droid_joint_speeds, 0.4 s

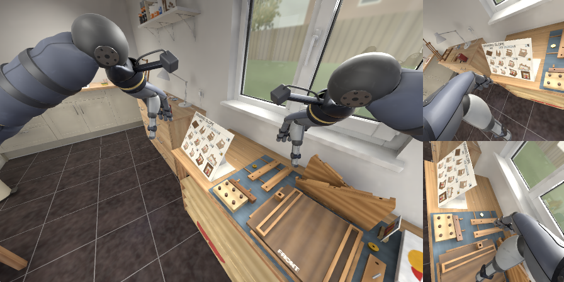R joints 109 47 -74 116 80 -98 67, 488 -165 1176, 0 0 -100, 100 0 0, 96, tips 15 -12 123, 21 106 124, 4 106 125, -13 107 122, -28 104 102. L joints 115 50 -75 108 85 -98 57, 499 202 1224, 0 0 -100, -100 0 0, 96, tips 15 12 123, 21 -106 124, 4 -106 125, -13 -107 122, -28 -104 102. Torso joints 673. Base. Head 7 32. Camera 139 10 1407, 84 10 -53, 12 -99 0

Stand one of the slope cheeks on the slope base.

[0.01, 0.01, 0.01, 0.03, 0.02, -0.01, 0.02, 0.00, 0.000, 0.000, 0.000, 0.000, 0.000, 0.000, 0.000, 0.000, 0.000, 0.000, 0.000, 0.000, 0.000, 0.000, 0.000, 0.02, 0.01, 0.01, 0.03, 0.01, -0.02, 0.02, 0.00, 0.000, 0.000, 0.000, 0.000, 0.000, 0.000, 0.000, 0.000, 0.000, 0.000, 0.000, 0.000, 0.000, 0.000, 0.000, 0.000, 0.198, 0.000, 0.000, 0.00, 0.00]
